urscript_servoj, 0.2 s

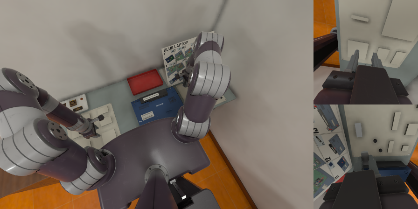R joints 36 30 57 67 -1 25 47, 376 -419 93, 0 -1 -100, -99 -15 0, 20. L joints 16 26 45 117 1 -7 73, 284 251 102, -1 0 -100, 100 0 -1, 40. Torso joints 818. Base. Camera -3 -25 866, 37 -16 -91, -40 -92 0
servoj([0.6262, 0.5279, 0.9957, 1.1725, -0.0232, 0.4403, 0.8128]) # right
rq_move(200) # right
servoj([0.2712, 0.4582, 0.7773, 2.0336, 0.0255, -0.1246, 1.2726]) # left
rq_move(146) # left
set_torso([0.818])
set_base([0.000, 0.000, 0.0000])

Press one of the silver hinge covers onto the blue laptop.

servoj([0.4913, 0.4893, 1.0182, 1.2198, -0.0036, 0.4133, 1.0051]) # right
rq_move(213) # right
servoj([0.2727, 0.4575, 0.7781, 2.0339, 0.0193, -0.1251, 1.2771]) # left
